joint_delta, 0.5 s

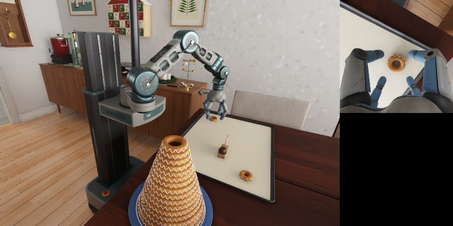R joints 32 -93 45 84 0 52 -13, 425 310 41, 0 0 -100, 28 96 0, 91, tips 0 -55 157, 55 0 157, 0 55 157, -55 0 157. Torso joints 529. Base. Camera 684 -660 478, -46 78 -41, 85 52 4

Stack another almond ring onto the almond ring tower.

R497503514500500485500475t500513500i488500500m500488500r512500500 B500500500
